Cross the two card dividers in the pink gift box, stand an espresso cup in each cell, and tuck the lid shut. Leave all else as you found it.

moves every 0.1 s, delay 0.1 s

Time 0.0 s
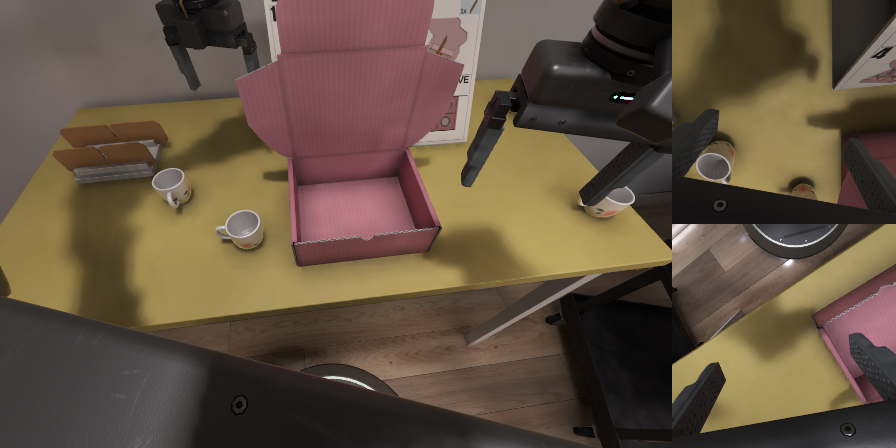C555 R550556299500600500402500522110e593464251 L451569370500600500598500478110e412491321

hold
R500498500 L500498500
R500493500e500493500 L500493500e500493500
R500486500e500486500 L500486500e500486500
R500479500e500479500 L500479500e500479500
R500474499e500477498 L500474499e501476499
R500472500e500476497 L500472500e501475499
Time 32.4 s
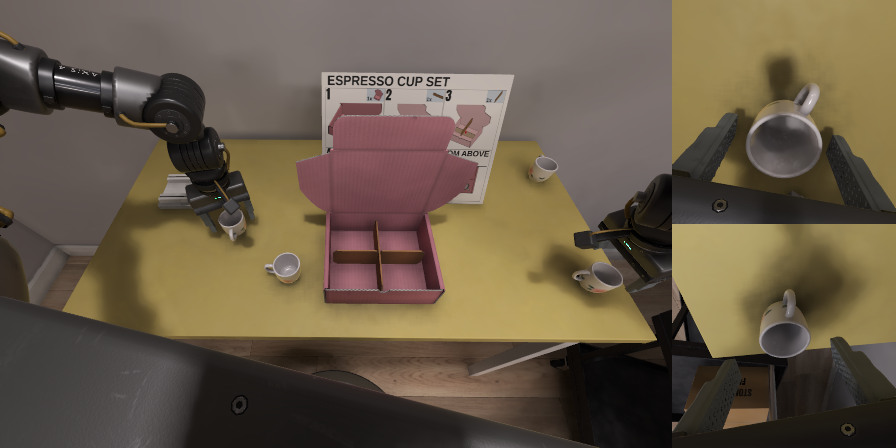C555 R633621309537593506483500599080e640520270 L439637346500600500409500458080e389538330

L500500499500500500470
hold
L500500500
hold
hold
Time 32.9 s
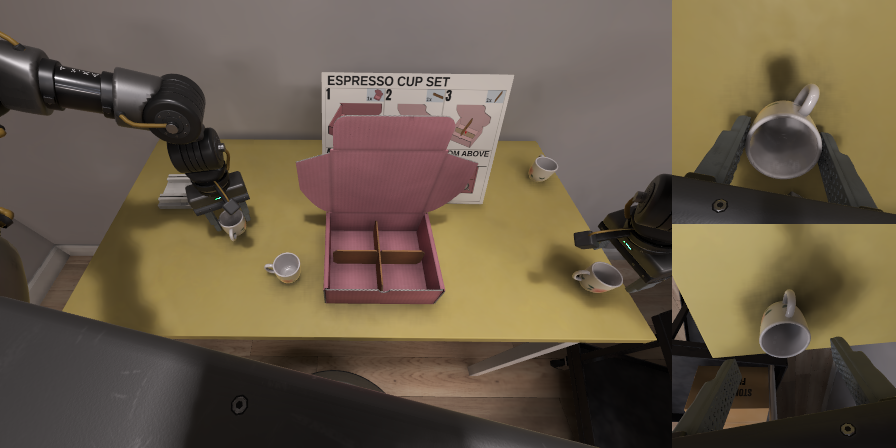C555 R633621309537593506483500599080e640520271 L439637346500600500409500458055e389538330

hold
hold
L500500500500500500493
L500500500500500500504
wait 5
L500489500
L501478499500501500500e497483496
L507466496500505500500e500474496
L516462490500510500500
L530468482500514500500
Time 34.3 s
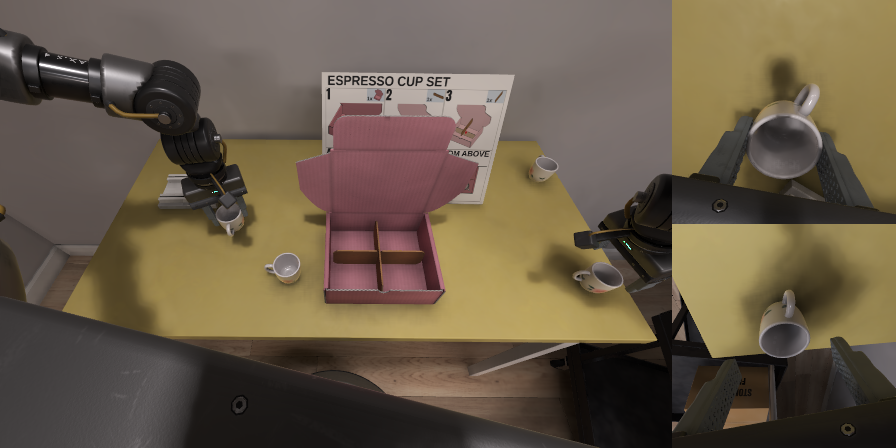C555 R633621309537593506483500599080e640520270 L440630346500600500408500460055e389533329

L541479475500515500500
L548488470500515500500
L550491469499516500500e549487518
L550492469499516500500e553486516
L549491470500517500500
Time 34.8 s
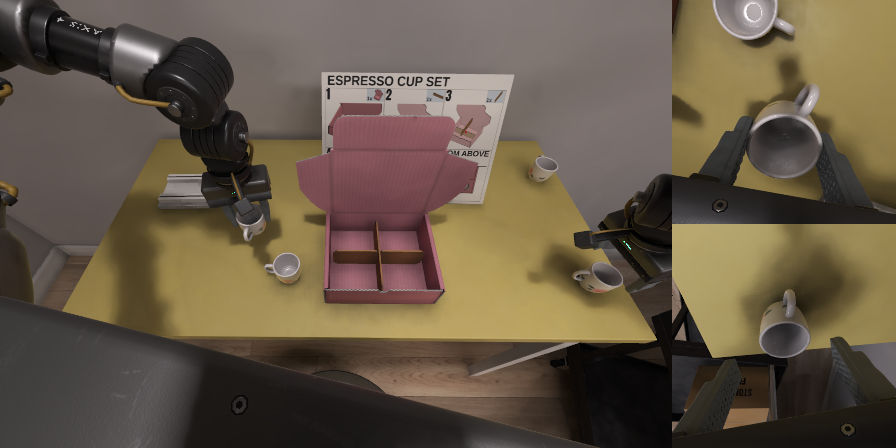C555 R633621309537593506483500599080e640520270 L458620334500600500401500483055e404524335

L548489470500518500500
L549486470500519499500
L550485473499519499500
L551484476500519500500
L552483481500519500500e556482493
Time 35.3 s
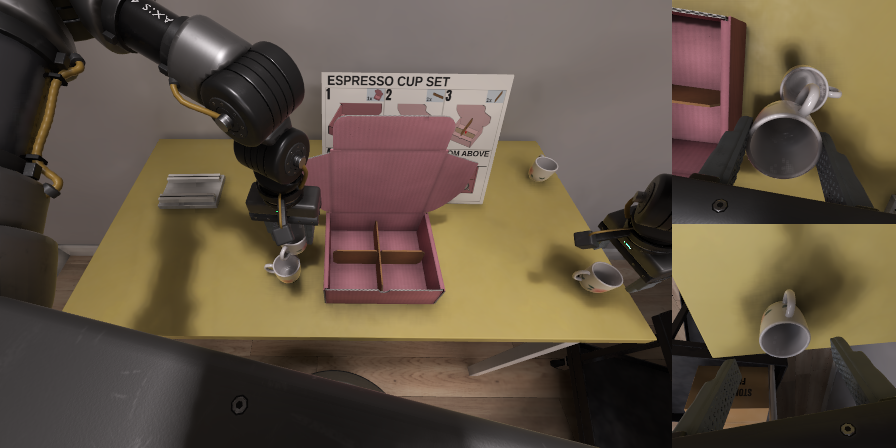C555 R633621309537593506483500599080e640520271 L482614320500600500401500513055e431518339

L553484485500519500500
L551491489499518499500
L544501491499517500500
L529512495500514500500
L514517498500510499500
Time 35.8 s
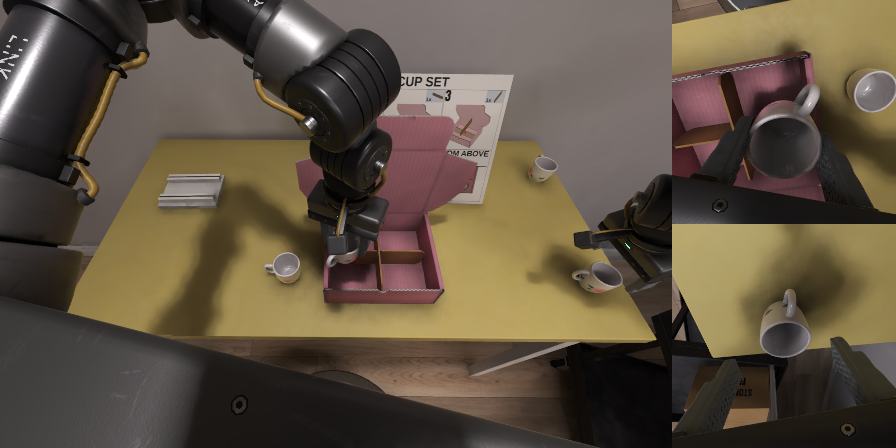C555 R633622309537593506483500599080e640520271 L506609313500600500410500543055e456513336

L503513500500505499500
L499506500
R499499500
hold
hold
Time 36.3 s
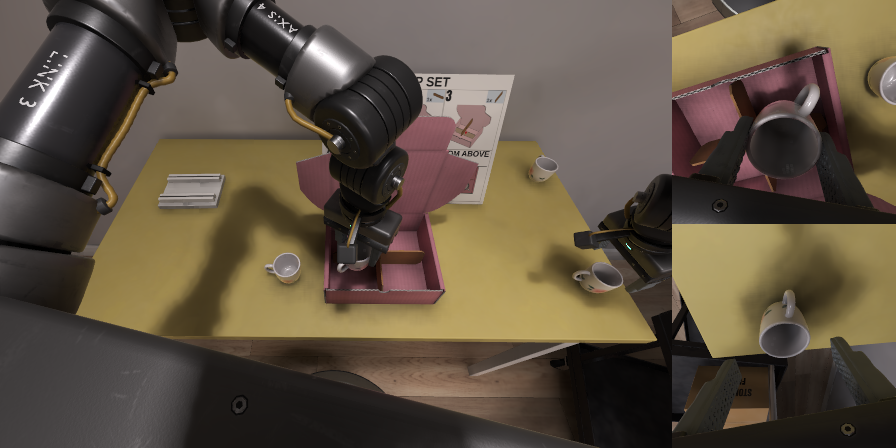C555 R633621309537593506483500599080e640520270 L510614312500600500414500551055e461518336

R504510501 L500511500
R508521501e507520500 L499523500
R512529501e510530499 L499534500
R513530502e510530498 L501537500
R512527502e507526499 L501536499
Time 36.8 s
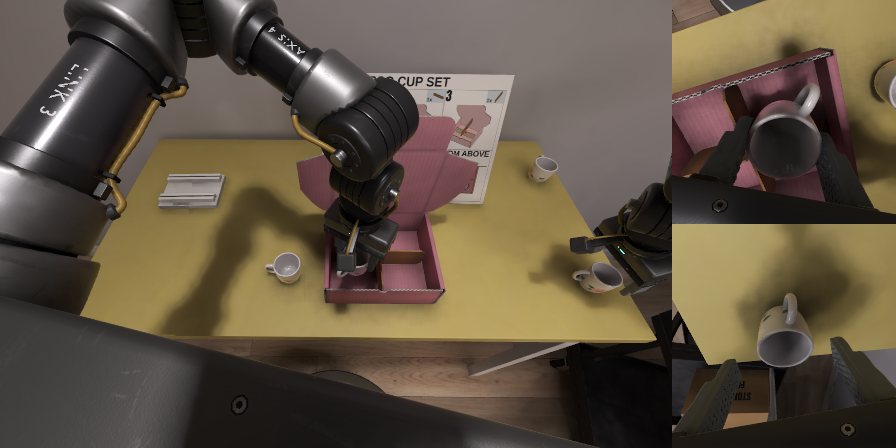C555 R635628309537593506483500599080e642526271 L510622312500600500414500551055e462523338

R509522501500500500469e507524497 L500531499
R505513500 L498523500
L499516500
L500508500
L500503500
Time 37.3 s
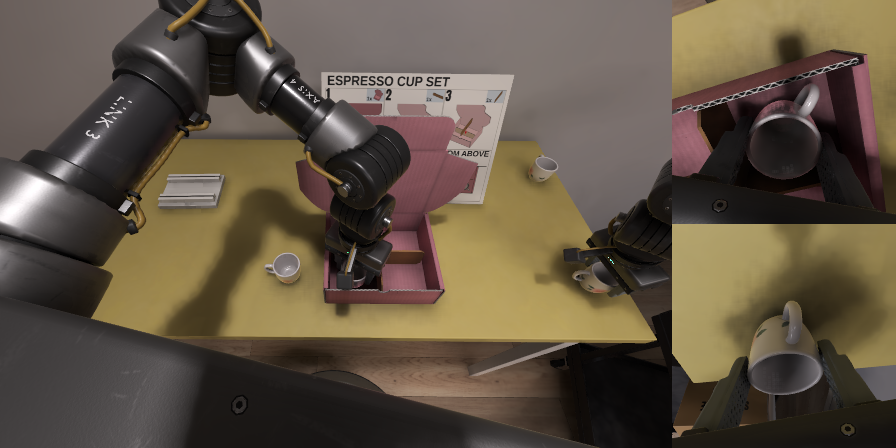C555 R639637310537593506483500599056e645536270 L510635312500600500414500551055e465535339

hold
R499500500500500500492
hold
hold
R500500500
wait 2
L500500500501500500510
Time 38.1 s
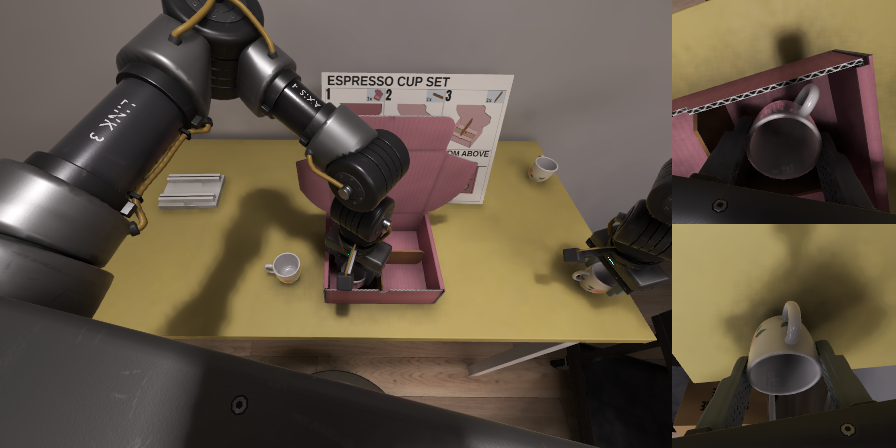C555 R639637310537593506483500599055e645536270 L510636312500600500414500551055e465536340

L500500500501500500508
L500500499500500500500
hold
R500494500 L500500500
R500484500
